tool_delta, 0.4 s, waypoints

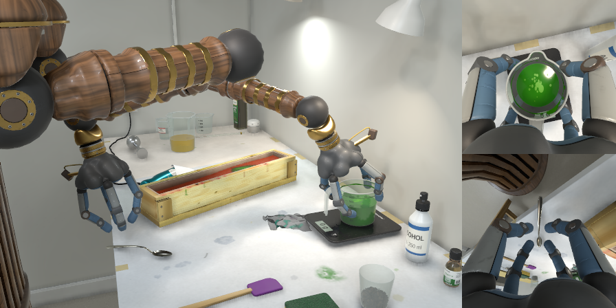R -298 490 967, 24 97 -8, 88 -18 44, 40, tips 0 -30 179, 30 0 179, 0 30 179, -30 0 179. L 339 482 1060, 50 87 5, 67 -35 -66, 99, tips 0 55 178, 59 -1 178, 0 -64 178, -60 0 179. Camera 572, -1 31 95, 100 3 0

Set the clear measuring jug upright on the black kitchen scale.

Rt500500500i500500500m500500499r500500500 L499499503500500500486t500482495i472501492m500529493r529500492
